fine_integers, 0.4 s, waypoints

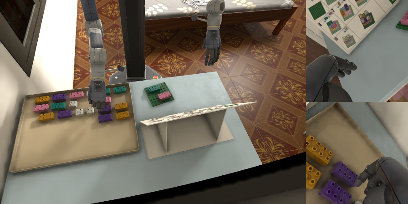R 574 -132 61, 2 -20 -98, 99 13 0, 23, tips 15 21 124, 15 73 125, 6 44 74, -10 40 66, -21 39 59. L 303 411 132, 0 0 -100, -100 0 0, 96, tips 15 12 123, 21 -106 124, 4 -106 125, -12 -107 122, -28 -104 102. Base. Camera 1063 81 836, -55 4 -84, 2 100 4
57407,-13151,6132,19649,22446,-2030,2251,1515,2075,12439,1523,7268,12508,639,4385,7400,-958,3993,6604,-2150,3892,5927,30334,41074,13212,22217,-22187,-57,9600,1502,1222,12300,2108,-10596,12412,381,-10633,12534,-1247,-10688,12155,-2814,-10437,10222,0,0,0

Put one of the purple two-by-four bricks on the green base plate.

57421,-13382,2692,19621,22406,-2161,2234,1472,2051,12520,1517,7249,12504,637,4394,7385,-962,3993,6611,-2139,3921,5935,30334,41086,13203,22223,-22193,-73,9600,1502,1200,12308,2112,-10567,12423,384,-10616,12537,-1256,-10690,12154,-2815,-10437,10222,12,8,3
